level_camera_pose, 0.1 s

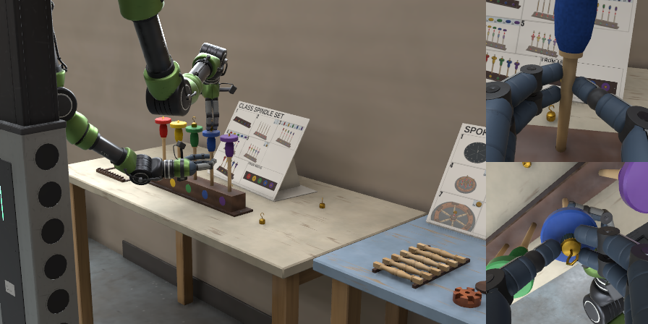R -105 476 2203, 1 100 -4, 18 -4 -98, 12, tips 0 -14 144, 12 15 146, -12 16 146. L -110 595 2195, 73 0 69, 69 0 -73, 6, tips 0 13 145, 12 -11 146, -12 -11 147. Base. Camera 740, 0 26 96, 100 0 0
R474619801501600496518496402012t500500500i500500500m500500500 L473649799573500569569500427006t500500500i500500500m500500500 B500500500

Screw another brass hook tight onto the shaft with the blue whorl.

R473619800503600497569496428014t500499500i500501500m500501500 L473649799582500557557500418000t500489495i500510496m500511496
